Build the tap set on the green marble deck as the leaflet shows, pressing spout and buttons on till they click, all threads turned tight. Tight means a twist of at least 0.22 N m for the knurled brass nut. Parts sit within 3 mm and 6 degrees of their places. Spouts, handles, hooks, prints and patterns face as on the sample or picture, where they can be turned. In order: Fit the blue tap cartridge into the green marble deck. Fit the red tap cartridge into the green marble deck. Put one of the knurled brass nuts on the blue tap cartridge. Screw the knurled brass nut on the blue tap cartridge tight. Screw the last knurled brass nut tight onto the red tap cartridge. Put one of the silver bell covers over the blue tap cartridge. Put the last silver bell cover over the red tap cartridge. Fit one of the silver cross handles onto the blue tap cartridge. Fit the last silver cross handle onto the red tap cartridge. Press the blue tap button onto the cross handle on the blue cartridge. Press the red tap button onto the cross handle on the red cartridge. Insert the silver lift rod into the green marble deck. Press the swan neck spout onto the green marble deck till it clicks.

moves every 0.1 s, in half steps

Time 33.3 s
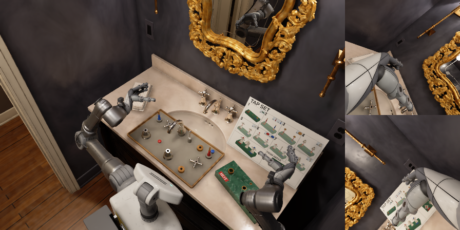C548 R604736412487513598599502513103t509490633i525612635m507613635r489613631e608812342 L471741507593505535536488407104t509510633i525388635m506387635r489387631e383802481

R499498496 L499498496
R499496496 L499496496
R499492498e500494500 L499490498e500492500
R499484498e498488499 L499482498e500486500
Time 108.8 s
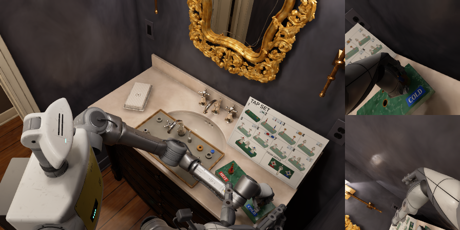C548 R545650321551513585586502448103t509490633i525612635m507613635r489613631e505726263 L599804390499600501407500464029t515472634i526428635m507426635r489457569e498756427

L497498503498612499500t500490498i499507498m500505498r500500497
L497498503498610501500t500491498r500500497
L498498506498606501500t500491498r500500497
L498498506498602501500t500491498r500499497
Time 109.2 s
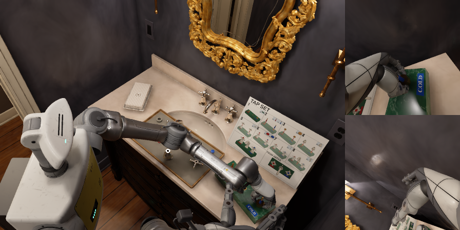C548 R546651321551513585586503448103t509490633i525612635m507613635r489613631e505726263 L598805390500600502414499551028t515471634i525428635m507426635r489457565e499749444

L498498506498596501500t500491498r500499497
L500498506498590501500t500491498r500499497e552428459
L499496504498572501500t500491498
L499496502498538499500t500491498r500499498
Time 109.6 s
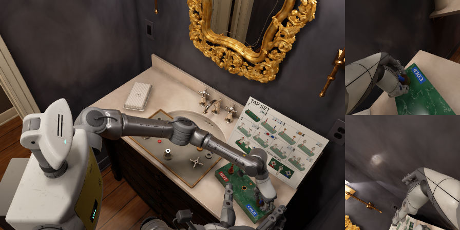C548 R545651321551513585585503448103t509490633i525612635m507613635r489613631e505726263 L598805390500600501453499588029t515471634i526428635m507426635r489455562e508736441

Lt500491498i499506499
Lt500490498r500499499
Lt500490498r500499499
L499496504499498502500t500494499i500503499m500503499
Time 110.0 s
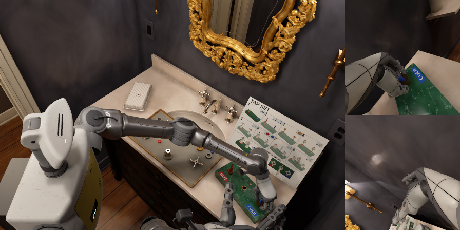C548 R545651321551513585586503448103t509490633i525612635m507613635r489613631e505726263 L598805390500600501458500591029t515472634i526428635m507427635r489454560e508735439

L499496504499494502500t500499500i500501500m500501500r500501500
L499498504500476500500t500501500i500499500m500499500r500501501
L497500503500444500500t500501500e468546530
L495498503500420500500t500501500i500499500m500499500e454574520
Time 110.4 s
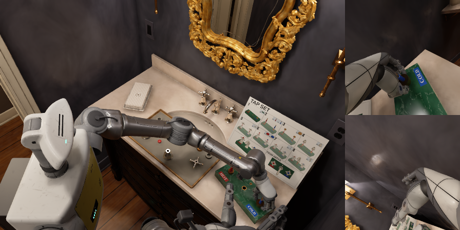C548 R546651321551513585586503448103t509490633i525612635m507613635r489613631e505726263 L599805390499600501435499576032t515473634i526426635m507425635r489455561e505739443

L496496501501404498500t500502500m500499500
L496496499501396498500i499500500m500499500
L497498497499392498500i499500499
L499498498501390498500
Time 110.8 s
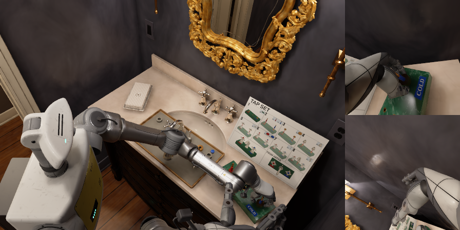C548 R545650321551513585586503448103t509490633i525612635m507613635r489613631e505726263 L598804390499600500402499519034t514475634i526424635m507424635r489455561e497754440

L499500498502388499500
L497500497502388499500t500499500i500499500r500502507e517496388
L497498497502388499500t501496500i500502500m500504500r500502510
L499496498502392499500i500502501r500501509
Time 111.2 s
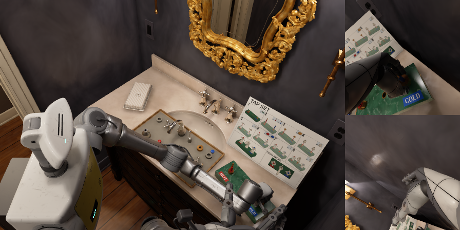C548 R546651321551513585586503448103t509490633i525612635m507613635r489613631e505726263 L599804390500600498425499434032t515474634i525425635m507426635r489457569e499755419

L496498499504428501500t500501500m500504500
L494498498504478501500t500501500i500503500m500504500
L495498503502536501500t500499500m499500500e494516540
L494498505500582500500t500494499m499503499r500500499
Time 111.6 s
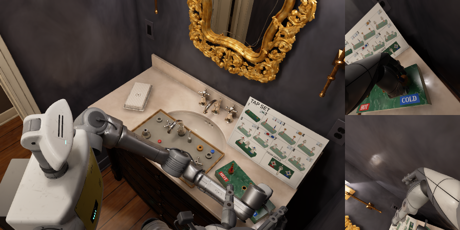C548 R546651321551513585586503448103t509490633i525612635m507613635r489613631e505726263 L599805390499600500426500433031t515474634i525427635m507427636r489456571e501752412

L494500505500604500500t501490498i500503499m500504498r500500497
L495498503500612500500t501488497i499505499m500505498e483508610
L496498501498612499500t501489498r500500497
L498498501498612501500t500490498i499506499m500506498r500500497
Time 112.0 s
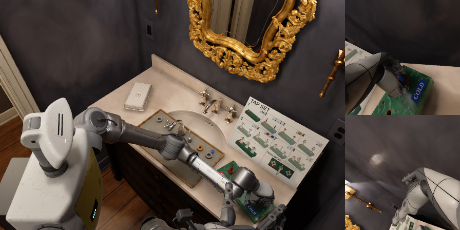C548 R545650321551513585586503448103t509490633i525612635m507613635r489613631e505726263 L598805390500600502400500498028t515471634i525427635m507427635r489456568e497755435

L498498501498608501500t500491498r500500497
L497498503498602501500t500491498r500500497
L499498504498598501500t500491498r500499497
L499498504498592501500t500491498r500499497e552426474
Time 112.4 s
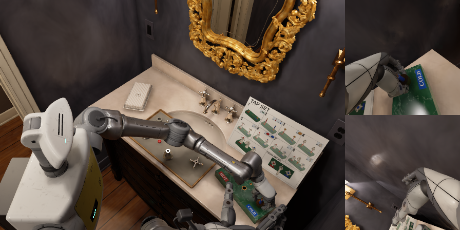C548 R546651321551513585585503448103t509490633i525612635m507613635r489613631e505726263 L599805390500600502433499574028t515471634i525427635m507427635r489456564e502744445

L499496502498580501500t500494499i500504499m500504499
L498496501498544501500t500498500i500501500m500501500r500501501
L498496501498502501500t500500499i500499500m500499500r500501502
L497498503499456502500t500500499
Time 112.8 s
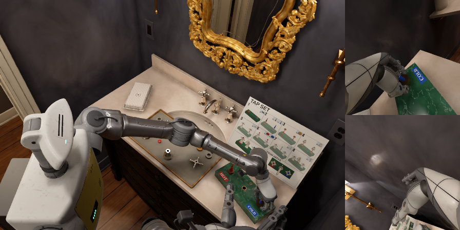C548 R546651321551513585586503448103t509490633i525612635m507613635r489613631e505726263 L599805390500600501449499586030t515472634i526426636m507426635r489456564e507737440

L494498505500426500500i500498500m500499500e468542536
L494498500500410500500t500501500m500498500
L495496496499404498500t500502501i499499500m500498500
L497498495499398498500i499499500
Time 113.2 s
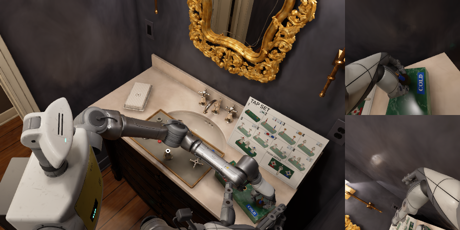C548 R545650322551513585586502448103t509490633i525612635m507613635r489613631e505726263 L598805390499600500407499536034t515473634i526423636m507424635r489456565e500747446

L499498498501392498500
L499498498502390499500t500501500r500500501
L499498498502388499500t500501500r500500504
L499498498502388499500t500497500i500504500m500503500r500500507
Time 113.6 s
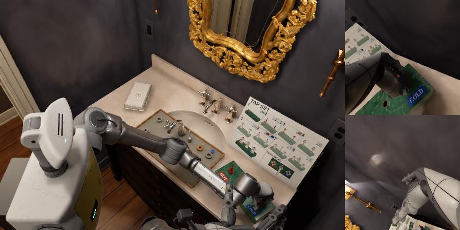C548 R546651321551513585586503448103t509490633i525612635m507613635r489613631e505726263 L599804390499600499410499457036t514475634i525423636m507423635r489457567e498755429

L497498497502390501500t500499500i500506500m500505500e533462364
L495498496504412501500t500501500r500500503
Lt500501500i500505500m500505500
L495498503502512501500t500496499i500502499m500502499
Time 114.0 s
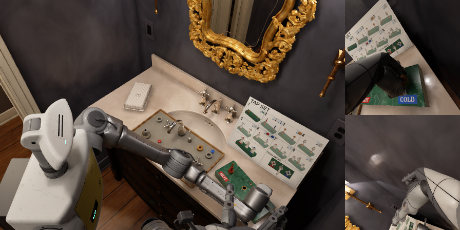C548 R546651321551513585586503448103t509490633i525612635m507613635r489613631e505726263 L599805389500600500439500421032t514475634i525428636m507426636r489457571e503749409

L494498505500566500500t501491498i500504498m500504498r500500497
L493498504500598500500t501487497i499505498m500505497e477532610
L493498504500610500500t501489498m500505498r500500497
L494498505500612500500t500490498i499506499r500500497
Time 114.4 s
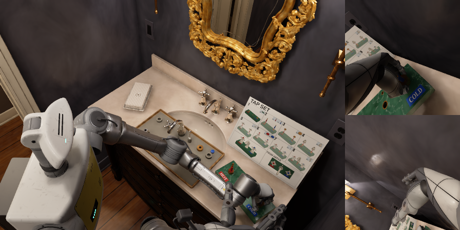C548 R546651321551513585586503448103t509490633i525612635m507613635r489613631e505726263 L598805390500600501402500480029t515471633i525428635m507426635r489457568e498755429

L497498503500612500500t500491498r500500497
L499498504498610501500t500491498r500500497e515452574
L498498506498606501500t500491498r500499497
L498498506498600501500t500491498r500499497
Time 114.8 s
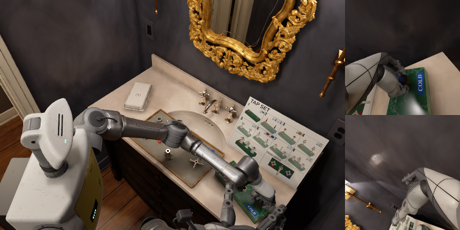C548 R546651321551513585586503448103t509490633i525612635m507613635r489613631e505726263 L598805390500600502417499556028t515471634i526428635m507426635r489456564e500747446

L500498506498592501500t500491498r500499497
L500498506498588501500t500491498r500499497
L499496504498562501500t500491498
L499496502498528499500t500491498r500499498
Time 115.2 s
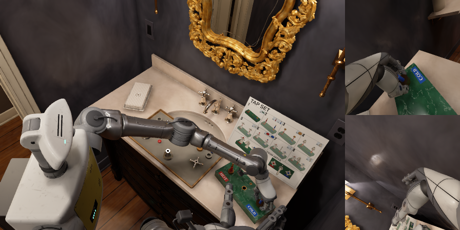C548 R546651321551513585585503448103t509490633i525612635m507613635r489613631e505726263 L598805390500600500457500590029t515472634i526428635m507427635r489455561e508736440

Lt500491498r500499499
Lt500490498
Lt500491499i499505499m499504499
L499496504499496502500t500496499i500502499m500502499
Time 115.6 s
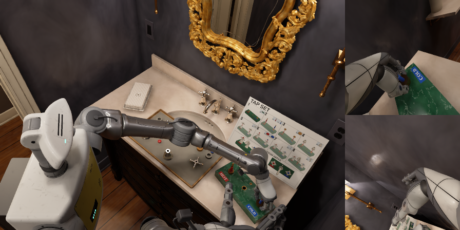C548 R545651321551513585586503448103t509490633i525612635m507613635r489613631e505726263 L598805390500600500458500591029t515472634i526428635m507427635r489454560e508736439

L499496504500492500500t500501500i500500499m501500500
L499498504502466501500i500499500m500499500
L499498504502434501500t500501500e471538535
L495498503500416500500t500501500i500499501m500499500
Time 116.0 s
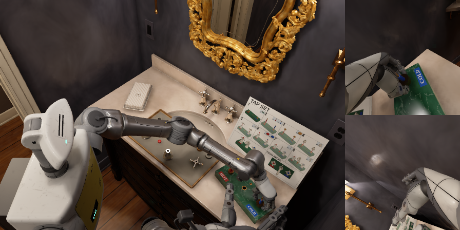C548 R546651321551513585586503448103t509490633i525612635m507613635r489613631e505726263 L599805390499600501430498572032t515473634i526425636m507426635r489454560e505739445

L494496500499406498500t500502500i499499500m500498500
L496498499499400498500t500501500
L499498498499394498500
L499500498501390498500
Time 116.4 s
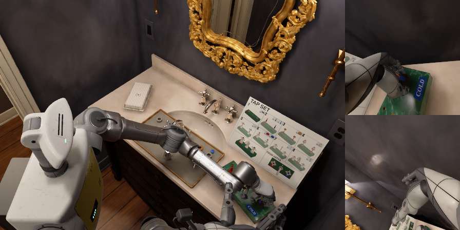C548 R546650321551513585586503448103t509490633i525612635m507613635r489613631e506726263 L598804390499600499400499505035t514474634i525424636m507424635r489454560e498751442

L499500498502388499500
L499498498502388499500t500499500i500503499m500502500r500503511
L499498498502388501500t501496501i500506500m500505500
L497500497504396501500t500500501
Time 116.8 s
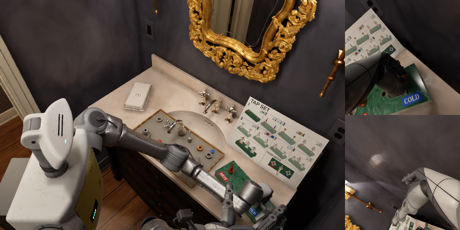C548 R546651321551513585585503448103t509490633i525612635m507613635r489613631e506726263 L599805390500600498428499431031t514474635i525428635m507427635r489457570e500754419

L495498496504438501500i500504500m500505500
L492496500504490501500t500495499i500500499m500500499e508484481
L493498504502546501500t501491498i500503499m500503499r500499498e491518558
L494498505500590500500t501487497i499505499m499505498r500500497
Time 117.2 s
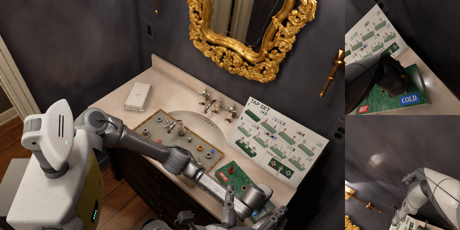C548 R546651321551513585586503448103t509490633i525612635m507613635r489613631e506726263 L599805389500600500430500429030t515473634i526428635m507426635r489457571e501752415

L494498506500608500500t501489497i499505499m499506498r500500497
L494498505500610500500t501488497i499507498m500507498r500500497e486500607
L496498505499612502500t500489498r500500497
L496498505499612502500t500490498r500500497
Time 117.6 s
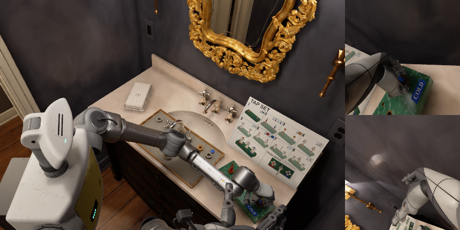C548 R546651321551513585586503448103t509490633i525612635m507613635r489613631e505726263 L598805390499600501401499512028t515471634i526428635m507427635r489456566e498753438

L498498506498606501500t500490498r500499497
L498500506498600501500t500489498r500499497
L498498506498594501500t500489498r500499497
L500498506498590501500t500489498r500499497
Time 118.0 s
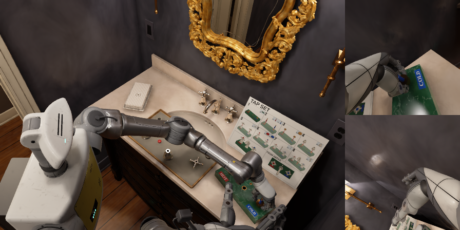C548 R545650321551513585585503448103t509490633i525612635m507613635r489613631e505726263 L598805390500600502434499575028t515471634i526428635m507427635r489455562e503742446

L501498504498576501500t500493498i499505499m500505499r500500499
L499496502498540499500t500499500i500501500m500501500r500500501
L499498504498496499500t500501500i500499500m500499500
L498498506499454502500e480526525
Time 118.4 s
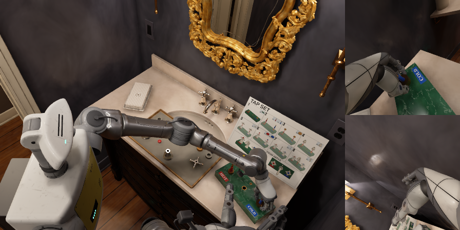C548 R546651321551513585586503448103t509490633i525612635m507613635r489613631e505726263 L599805390500600501448500586031t515473634i526426636m507426636r489455563e507736441

L496498505499424502500t500500499m500499500r500500501
L496498501500408500500t500501500i499500500m500499500
L494496498501402498500t499503500i499498500m500497500
L497498497501398498500
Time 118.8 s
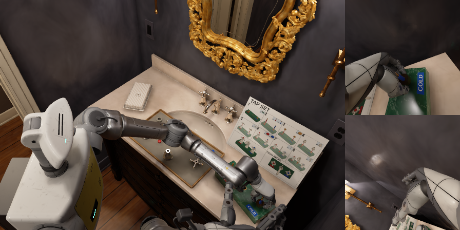C548 R545650322551513585586503448103t509490633i525612635m507613635r489613631e505726263 L598805390499600501406499535035t514474634i526424636m507423636r489455563e500746446

L499498498501392498500i500499499m500497499
L499498498501388498500m500500499
L499498498501388498500t500501500r500501502
L499500498502388499500t501495500i500503500m500504500r500501508
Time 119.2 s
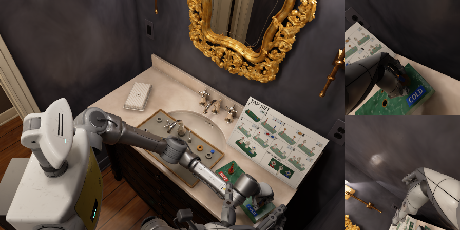C548 R546651321551513585586503448103t509490633i525612635m507613635r489613631e505726263 L598805390499600498406499465037t514475634i526423635m507422635r489455564e498755430

L499500498504388501500
L496498499504414501500t501495500m500504501
L494496498504464501500t500500499i500503500m500504500
L495498503502520501500i500503501m499500500e500504521
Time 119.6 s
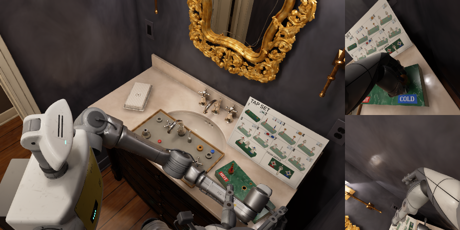C548 R546651320551513585586503448103t509490633i525612635m507613635r489613631e505726263 L599805389499600500439499421031t515473634i526427635m507425636r489456571e503749409

L494498505500570500500i500504501
L494498505500600500500t500496500i499500500m500503499
L494498505500610500500t501491499i499501499m500505499r500500498e482510614
L496500501498612499500t501487498i499504498m500506498r500500497
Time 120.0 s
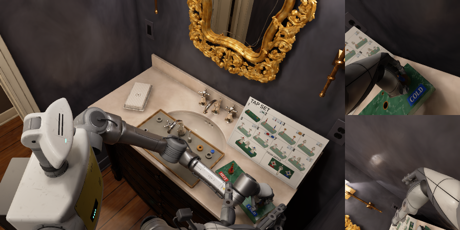C548 R545650322551513585586502448103t509490633i525612635m507613635r489613631e505726263 L598805390499600501402500481029t515471634i525426636m507427635r489456570e498755430

L498498501498612501500t501489497i499506498m500505498r500500497
L498498501498608501500t500490498i499507498m500506498r500500497
L499498502498602501500t500491498r500500497
L499498502498596501500t500491498r500500497
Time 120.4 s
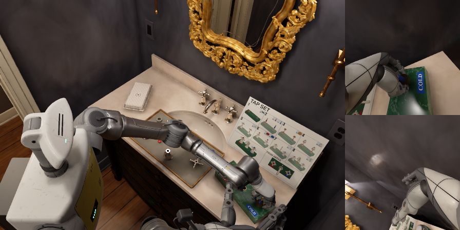C548 R546651321551513585586503448103t509490633i525612635m507613635r489613631e505726263 L598805390499600502413498549028t515471634i525426635m506427635r489456567e500747446

L499498504498592501500t500490498r500500497
L499496504498588501500t500490498i500506499r500499497
L498496501496564501500t500490498r500499497
Lt499491498r500499497
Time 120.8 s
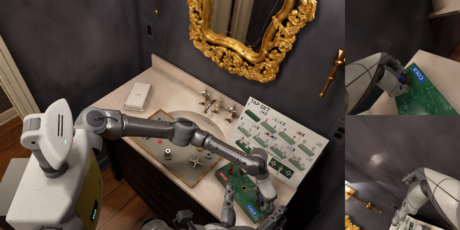C548 R546651321551513585585503448103t509490633i525612635m507613635r489613631e505726263 L599805390500600501457500590028t515471634i526427635m506428635r489455563e508736440

L496496501498506499500t499490498
L496496501t499490498r500499498
Lt499492498i499505499m500504499
L496496501500496500500t500497499i500502499m500502499
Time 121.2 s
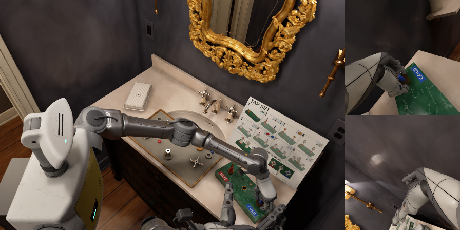C548 R546651321551513585586503448103t509490633i525612635m507613635r489613631e505726263 L599805390500600500458500591028t515471634i526427635m506428635r489454560e508735439

L496496501500492500500t500501500i500500499m500500499r500501501
L497498503502468501500i500499500m500499500
L495498503502436501500t500501500
L494498500500416500500t500501500i500499500m500499500e466546529
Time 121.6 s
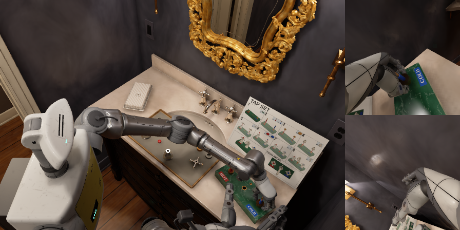C548 R546651321551513585586503448103t509490633i525612635m507613635r489613631e505726263 L599805391499600502431498572031t515472634i526424635m507426635r489455561e505738445

L494498498497408497500t500502500i500499500m500498500
L497498497499404498500t500503500i500498500m500498500
L497498495501398498500i499498500m500498500
L497498495501392498500m500499500
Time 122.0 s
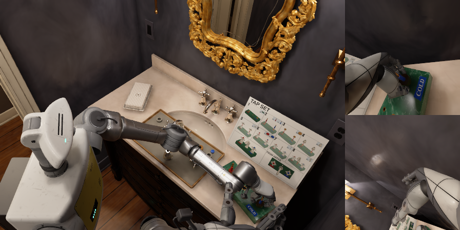C548 R545650322551513585586502448103t509490633i525612635m507613635r489613631e505726263 L598805391499600500401499517036t514475634i526423635m507424635r489455561e499750442

L497498495501390498500i499500500r500501505
L497500497502390499500t500499500i500501500m500501500r500501510
L497500497504388499500t501495500i500505500m500504500r500501509e528478368
L496498499504394501500
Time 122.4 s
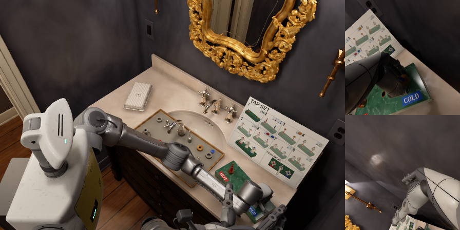C548 R546651321551513585585503448103t509490633i525612635m507613635r489613631e505726263 L599805390500600499427499432033t515474634i526425635m506426635r489457571e501753420

L496496499504434501500t500499500i500505500m500504500
L494496500502486501500t500501500i500505500m500504500
L495498503502542501500t500497499i500501499m500502499
L494500505500586500500t501492498i500502499m500504498r500500498
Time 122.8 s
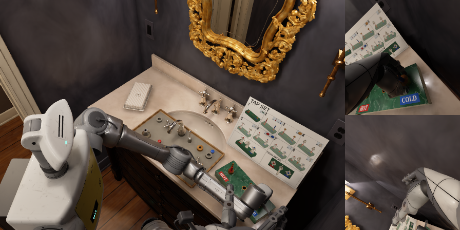C548 R546651321551513585586503448103t509490633i525612635m507613635r489613631e506726263 L599805390499600500425500434030t515473634i526428635m506427635r489457571e502751415

L494498505500606500500t501487498i499504499m500505498r500500497e478522614
L495498503500610500500t501489497r500500497
L497498503498610499500t500490498i499505499r500500497
L497498503498612501500t500491498i499506498m500506498r500500497e506460583
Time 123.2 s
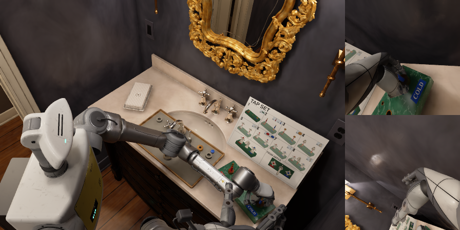C548 R545651321551513585586503448103t509490633i525612635m507613635r489613631e505726263 L598805390500600501401499510028t515471634i525427635m506426635r489456567e498754438

L497498503498606501500t500491498r500500497
L499498504498600501500t500491498r500500497
L499498504498594501500t500491498r500499497
L499498504498590501500t500490498r500499497
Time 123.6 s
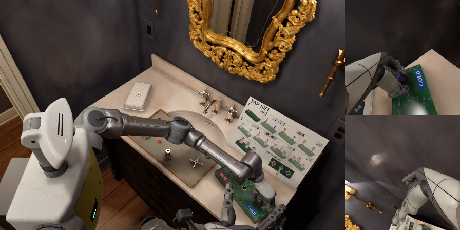C548 R545651321551513585585503448103t509490633i525612635m507613635r489613631e505726263 L598805390500600502433499574028t515471634i526427635m506427635r489456563e503741446

L499496504498580501500t500490498r500499497
L499496502498548501500t500491498r500499498
L498496501498518499500t500491498
Lt500490498i499505499r500498499
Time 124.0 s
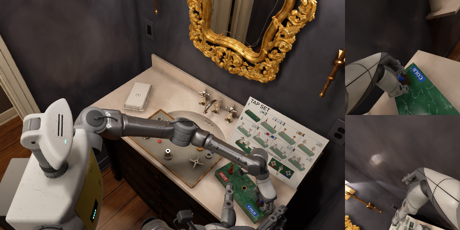C548 R546651321551513585586503448103t509490633i525612635m507613635r489613631e505726263 L599805390501600501458500591028t515472634i526428635m506427635r489455561e508735439

Lt500490498m500505499
L497496503499498502500t500493498i500503499m500503499
L498496501499494502500t500498500i500501500m500501500r500501500
L498496501500482500500t500501500i500500499m500500499r500501501
